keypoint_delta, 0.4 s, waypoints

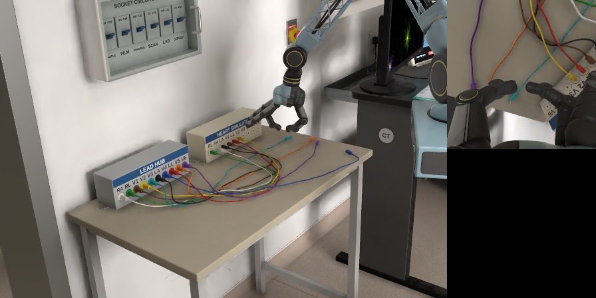R 174 722 1888, -16 98 5, -97 -17 14, 15, tips 0 -20 158, 30 125 157, 0 18 160, -30 125 157. Base. Camera 799, -2 38 92, 100 6 0

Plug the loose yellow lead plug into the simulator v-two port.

R508502541525500492531504530t500499500i500499500m500500500 B500500500
